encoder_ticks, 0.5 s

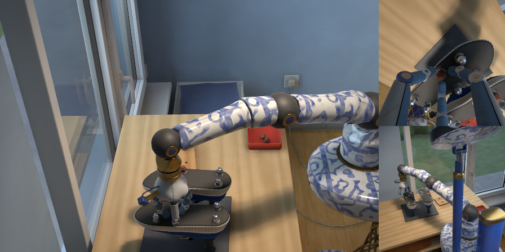R joints -29 64 -4 30 3 86 105, 627 303 178, 0 0 -100, 22 -98 0, 30, tips 0 -23 147, 20 11 147, -20 12 146. Torso joints 588. Base. Camera 473 1354 1278, 7 -80 -60, -100 -5 -6
1718,2774,2007,2390,2086,3030,3240,30,0,-23,147,20,11,147,-20,12,146,588,0,0,2048

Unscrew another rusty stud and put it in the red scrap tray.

1698,2769,1942,2408,2141,3017,3723,14,0,-15,147,12,7,147,-13,8,146,588,0,0,2048
